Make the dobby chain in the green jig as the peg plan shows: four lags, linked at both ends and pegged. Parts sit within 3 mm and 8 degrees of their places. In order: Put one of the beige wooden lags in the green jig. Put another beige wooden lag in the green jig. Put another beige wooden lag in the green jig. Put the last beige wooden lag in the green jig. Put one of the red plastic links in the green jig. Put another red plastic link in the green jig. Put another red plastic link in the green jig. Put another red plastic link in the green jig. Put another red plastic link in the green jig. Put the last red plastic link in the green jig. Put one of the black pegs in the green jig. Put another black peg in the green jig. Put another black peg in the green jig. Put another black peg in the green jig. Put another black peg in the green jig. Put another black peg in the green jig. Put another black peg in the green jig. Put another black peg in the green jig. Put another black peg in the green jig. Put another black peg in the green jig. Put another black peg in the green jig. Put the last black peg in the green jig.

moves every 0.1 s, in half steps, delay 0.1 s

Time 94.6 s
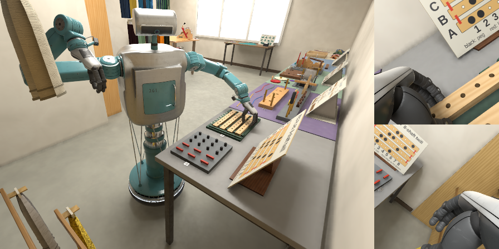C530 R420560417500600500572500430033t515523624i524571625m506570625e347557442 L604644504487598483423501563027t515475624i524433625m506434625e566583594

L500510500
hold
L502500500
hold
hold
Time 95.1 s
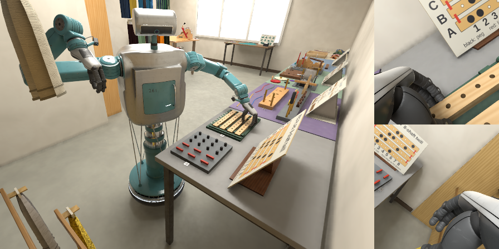C530 R420560417500600500572500430033t515523624i524571625m506570625e347557443 L604644504487598483423501563027t515476624i524434625m506434625e566583594

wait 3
L502504500
L502508500498498502500
L502510500495498503500
L502512500
L502500500500500500500
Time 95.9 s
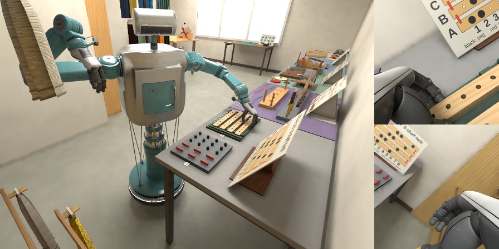C530 R420560417500600500572500430033t515523624i524571625m506570625e347557442 L604644504486597481422501563027t515477624i524435625m506435624e566583595

L500500500502500498500
L500502500502500498500
hold
hold
hold
L502494500
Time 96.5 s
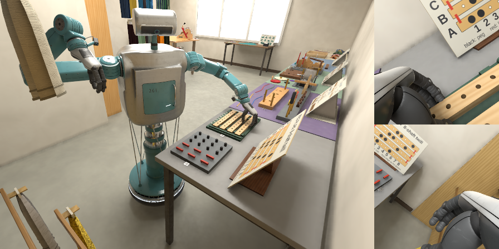C530 R420560417500600500572500430033t515523624i524571625m506570625e347557442 L604644504487598482422501563027t515477624i524434625m506435625e566583594

L502484500
L500478500498500502500
L500480500
L500488500498500502500
hold
